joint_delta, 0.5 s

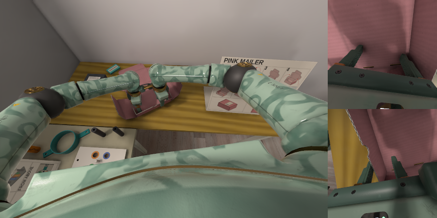R joints 72 14 -92 81 96 -94 -10, 463 -36 837, 0 0 -100, 95 30 0, 45. L joints 70 18 -96 75 94 -84 -4, 484 90 795, 0 0 -100, -100 -1 0, 95. Torso joints 360. Base. Head -8 62. Camera 120 -9 1378, 47 -7 -88, -14 -99 0

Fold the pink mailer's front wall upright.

R499507500514499498479455 L489495498488495509484501
